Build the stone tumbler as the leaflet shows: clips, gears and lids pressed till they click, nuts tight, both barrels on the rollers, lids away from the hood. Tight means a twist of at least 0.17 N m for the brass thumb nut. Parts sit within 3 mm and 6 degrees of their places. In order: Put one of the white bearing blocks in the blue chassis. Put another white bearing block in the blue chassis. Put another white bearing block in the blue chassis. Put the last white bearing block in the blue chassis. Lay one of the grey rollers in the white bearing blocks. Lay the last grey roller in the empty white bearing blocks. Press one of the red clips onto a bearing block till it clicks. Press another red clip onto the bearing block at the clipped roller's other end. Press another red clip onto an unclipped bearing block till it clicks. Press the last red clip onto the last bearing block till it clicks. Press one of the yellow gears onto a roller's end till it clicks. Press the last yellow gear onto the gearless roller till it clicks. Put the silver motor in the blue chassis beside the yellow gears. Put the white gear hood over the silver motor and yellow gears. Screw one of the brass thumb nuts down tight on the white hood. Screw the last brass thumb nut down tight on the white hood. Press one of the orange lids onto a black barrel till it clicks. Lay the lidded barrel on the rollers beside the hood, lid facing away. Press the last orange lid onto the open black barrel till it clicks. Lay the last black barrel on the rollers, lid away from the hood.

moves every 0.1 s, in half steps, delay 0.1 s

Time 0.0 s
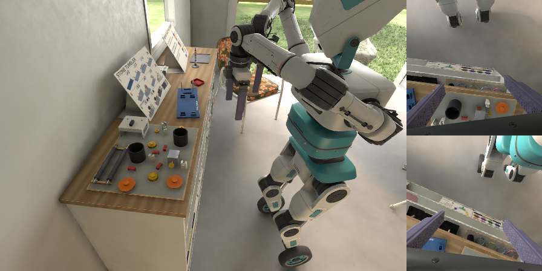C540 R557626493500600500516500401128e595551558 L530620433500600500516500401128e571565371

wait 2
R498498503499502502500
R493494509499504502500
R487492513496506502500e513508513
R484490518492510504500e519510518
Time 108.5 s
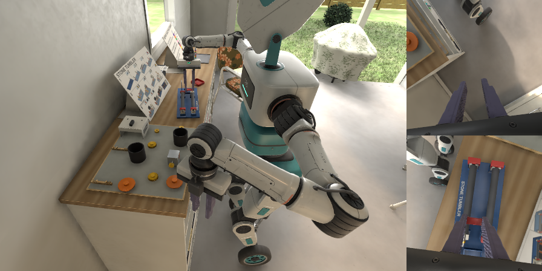C540 R483667556501598479400500494031e555604588 L501647339500600500585500448032e567601313

R517524553
R511524531502498501500
R505514514
hold
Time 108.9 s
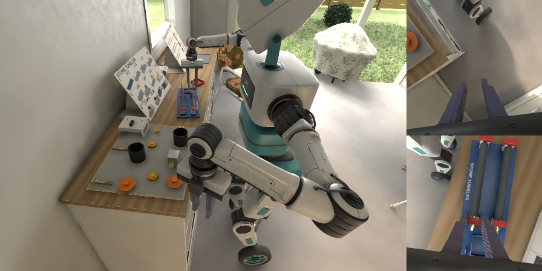C540 R486671564501598479400499493031e559602588 L501647339500600500585500448032e567601313

R500500500
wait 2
R498504499
R498508499
R498512499
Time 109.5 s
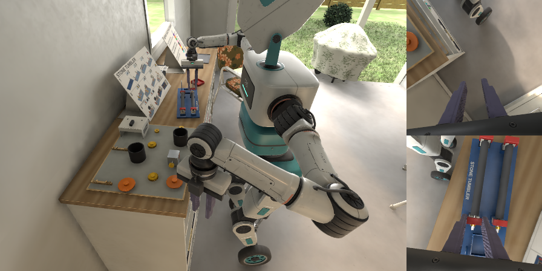C540 R485672564501598479400500493031e559602588 L501647339500600500585500448032e567601313

R500516500
R500518500
R500516500
hold
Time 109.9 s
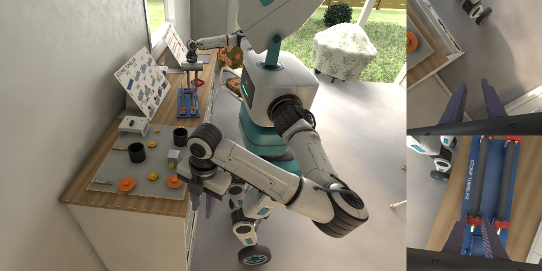C540 R485675564501598479400500493031e559602588 L501647339500600500585500447032e567601313

hold
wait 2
R500510500
R500514500
R501520498
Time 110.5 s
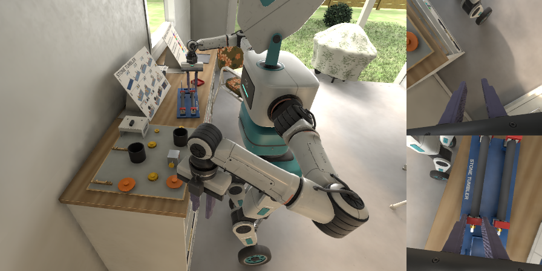C540 R485675564501598479400499493031e559602588 L501647339500600500585500447032e567601313

R500526500
R500530500
R500532500
R500526500
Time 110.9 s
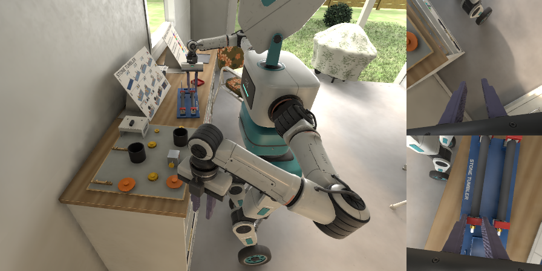C540 R485676563500598479400499493031e559602588 L501647338500600500585500447032e567601313

R502518501
R500510500
R500504500
R500502500
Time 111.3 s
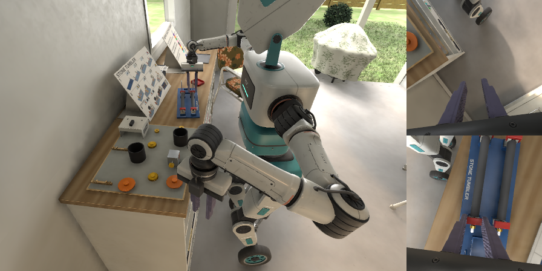C540 R485675564501598479400500493031e559603588 L501647339500600500585500448032e567601313

hold
hold
R500502500500500500510
R500502500500500500509
hold
